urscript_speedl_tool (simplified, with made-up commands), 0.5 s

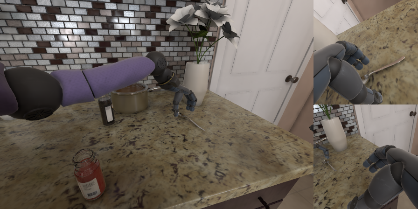R 285 145 150, -64 65 41, 54 0 84, 70, tips 17 -3 105, 26 83 107, 7 83 107. L 101 223 418, 9 99 -12, -82 0 -58, 58, tips 17 -3 106, 26 -77 107, 7 -77 107. Camera 276, 0 43 90, 100 0 0

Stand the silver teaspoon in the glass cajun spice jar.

right: speedl(in_tool([0.000, 0.001, 0.001, 0.00, 0.00, 0.00]), a=5)
right: rq_move(39)
right: set_thumb([0.000, 0.000, 0.000])
right: set_index([0.000, 0.000, 0.000])
right: set_middle([0.000, 0.000, 0.000])
left: speedl(in_tool([-0.049, -0.031, -0.007, 0.00, 0.00, -0.02]), a=5)
left: rq_move(74)
left: set_thumb([0.000, 0.000, 0.000])
left: set_index([0.000, 0.000, 0.000])
left: set_middle([0.000, 0.000, 0.000])
